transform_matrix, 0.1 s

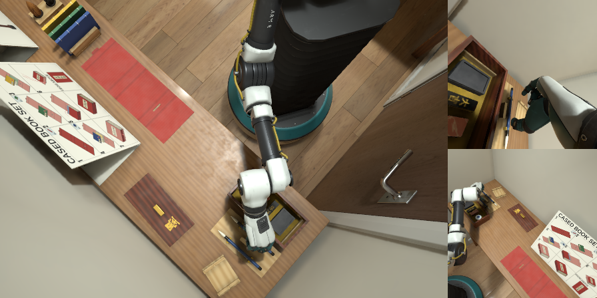R 619 -396 94, 26 -36 -90, 95 28 16, 38, tips 15 10 124, 15 83 125, 6 44 74, -10 40 66, -22 39 60. Base. Camera 493 -449 1084, -15 4 -99, 27 96 0
matrix: -0.190 0.946 0.261 0.619 0.891 0.278 -0.359 -0.396 -0.412 0.165 -0.896 0.094; gripper: 0.038; thumb: 0.015 0.010 0.124; index: 0.015 0.083 0.125; middle: 0.006 0.044 0.074; ring: -0.010 0.040 0.066; little: -0.022 0.039 0.060
base: 0.000 0.000 0.000

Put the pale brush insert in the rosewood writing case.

matrix: -0.292 0.912 0.286 0.624 0.809 0.396 -0.436 -0.404 -0.511 0.104 -0.853 0.084; little: -0.021 0.040 0.059
